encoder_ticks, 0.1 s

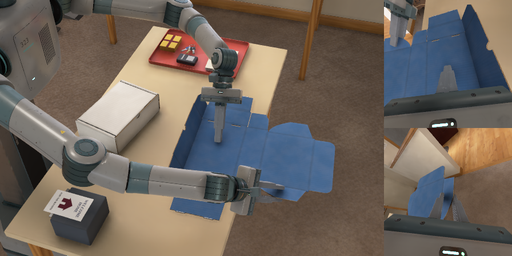R joints 80 22 -99 43 136 -28 6, 947 -143 15, 60 57 -56, 1 -71 -71, 25. L joints 73 29 -78 81 98 -57 -47, 721 19 20, 12 -64 -76, -99 -4 -12, 0. Torso joints 588. Base. Camera 967 -1016 1106, -22 68 -70, 95 30 -1
2961,2302,925,2533,3597,1733,2112,25,2883,2380,1164,2966,3160,1402,1515,0,588,0,0,2048

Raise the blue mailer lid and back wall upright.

2975,2305,916,2543,3590,1730,2131,24,2878,2375,1159,2959,3157,1401,1513,0,587,0,0,2048
